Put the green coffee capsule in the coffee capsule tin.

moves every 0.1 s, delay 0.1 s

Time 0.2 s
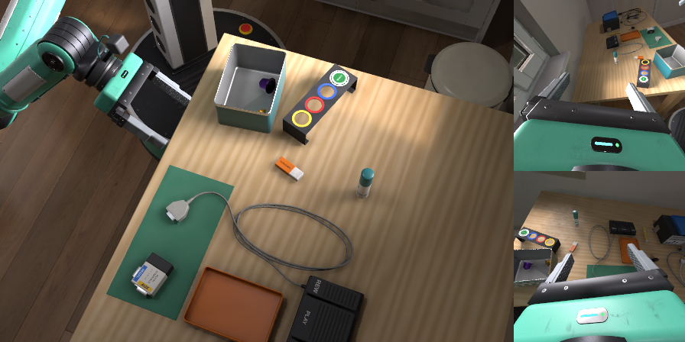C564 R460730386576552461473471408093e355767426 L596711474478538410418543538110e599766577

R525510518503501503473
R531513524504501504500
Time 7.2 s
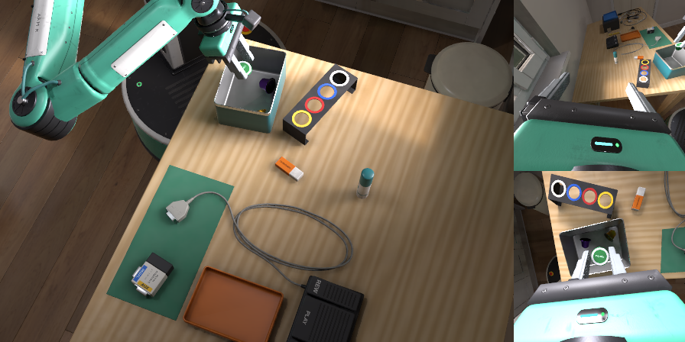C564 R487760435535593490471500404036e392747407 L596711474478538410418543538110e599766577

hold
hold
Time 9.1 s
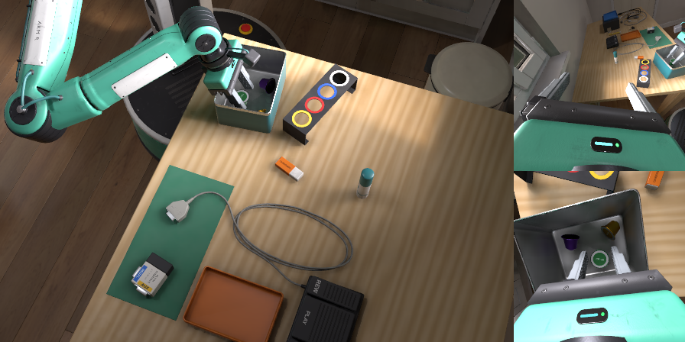C564 R487786434534593489471500404046e383760412 L596711474478538410418543538110e599766577

R499482500
R499470501
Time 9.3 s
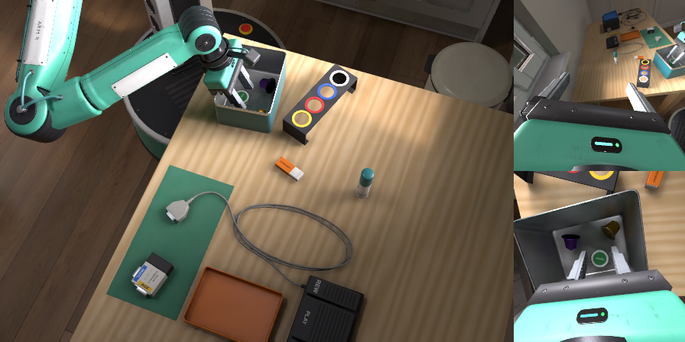C564 R487785434534593489471500404046e383760412 L596711474478538410418543538110e599766577

R499462501
R498457501500500499500
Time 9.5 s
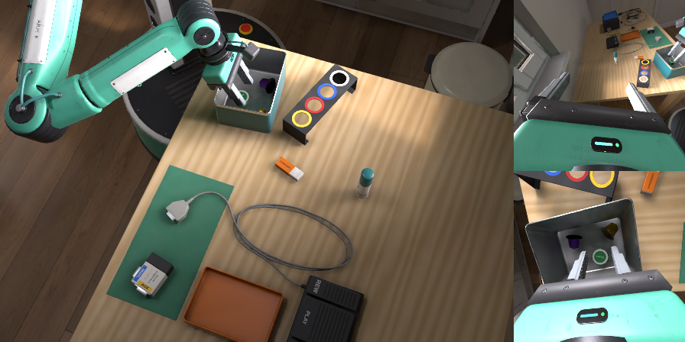C564 R487777434535593489471500404046e386755410 L596711474478538410418543538110e599766577

R496456501500500498500
R490458503499500496500
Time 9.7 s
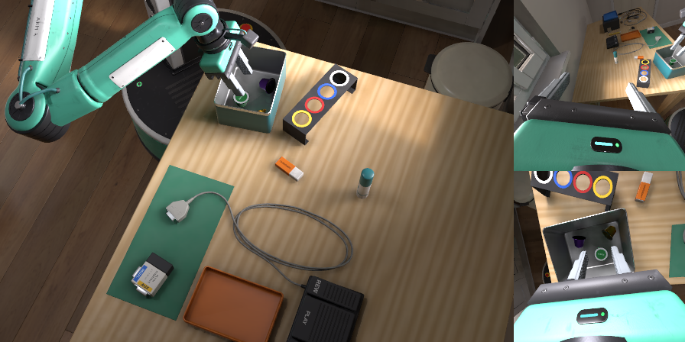C564 R487769434535593489471500404046e387753409 L596711474478538410418543538110e599766577

R482462505498500494500
R477468507498500494534
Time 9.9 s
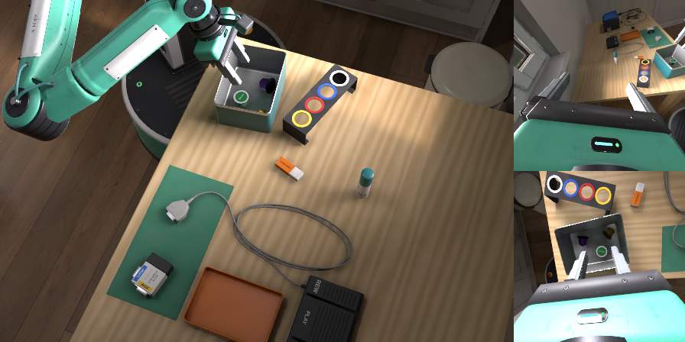C564 R485760435538592489471500404046e387748408 L596711474478538410418543538110e599766577

R476475507499500495500
R482484505499500497500
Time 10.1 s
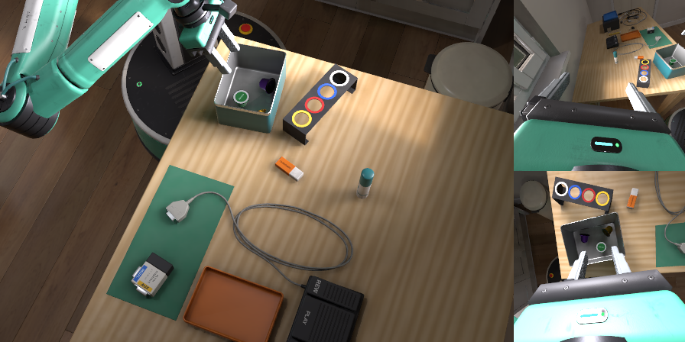C564 R480752436542590487471500404056e382745408 L596711474478538410418543538110e599766577

R491493502
hold
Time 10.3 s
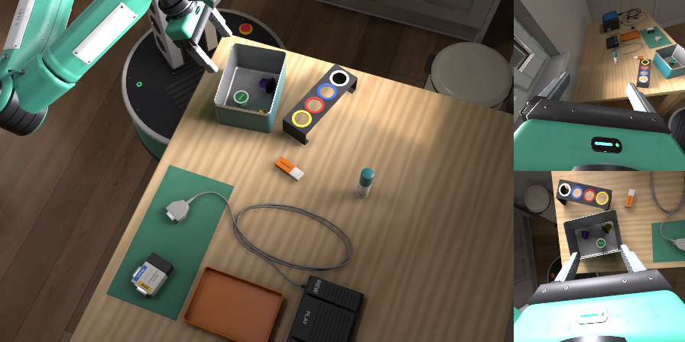C564 R475748438545588486471500404080e378743409 L596711475478538410418543538110e599766577

hold
hold
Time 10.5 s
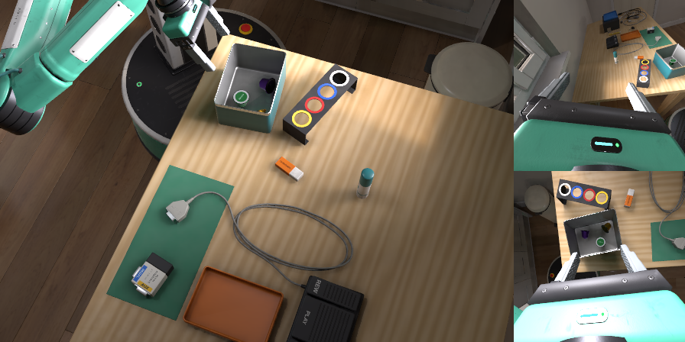C564 R475748437545588486471500404080e378743409 L596711474478538410418543538110e599766577

hold
hold
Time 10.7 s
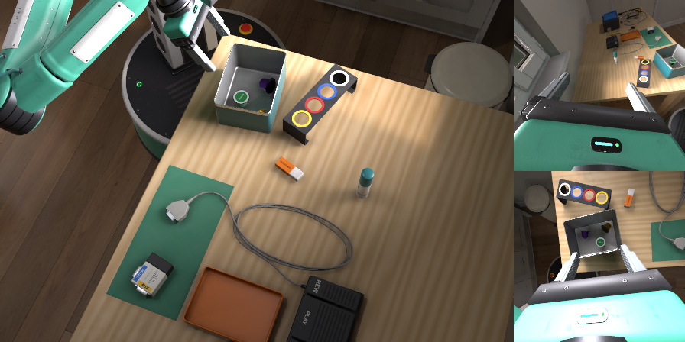C564 R475748437545588486471500404080e378743409 L596711474478538410418543538110e599766577

hold
hold
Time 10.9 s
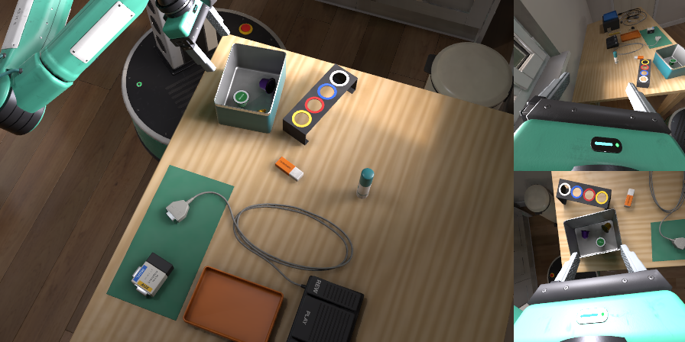C564 R475748437545588486471500404080e378743409 L596711474478538410418543538110e599766577

hold
hold
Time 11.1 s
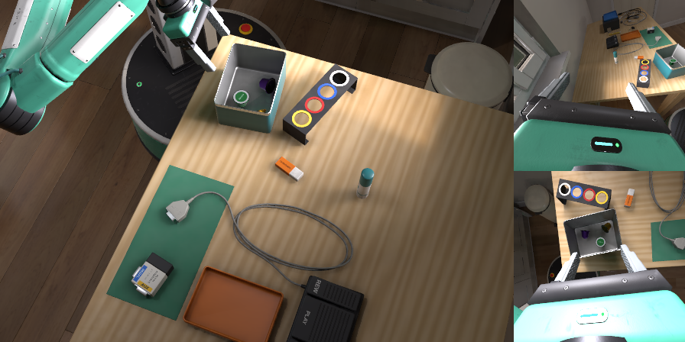C564 R475748437545588486471500404080e378743409 L596711474478538410418543538110e599766577

hold
hold
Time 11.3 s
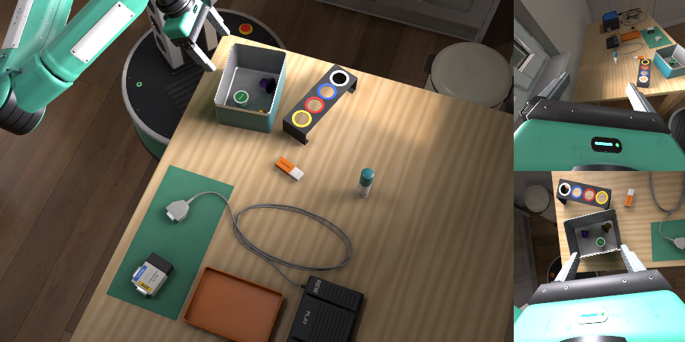C564 R475748437545588486471500404080e378743409 L596711474478538410418543538110e599766577

done
